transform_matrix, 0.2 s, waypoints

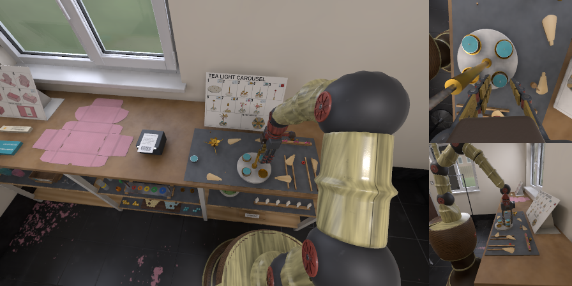R 531 -42 71, 0 0 -100, 100 9 0, 48. Base. Camera 50 193 865, 57 1 -82, 2 -100 0
matrix: -0.087 0.996 0.003 0.531 0.996 0.087 0.000 -0.042 0.000 0.003 -1.000 0.071; gripper: 0.048
base: 0.000 0.000 0.000

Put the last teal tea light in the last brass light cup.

matrix: -0.078 0.997 0.002 0.539 0.997 0.078 -0.001 -0.067 -0.001 0.002 -1.000 0.099
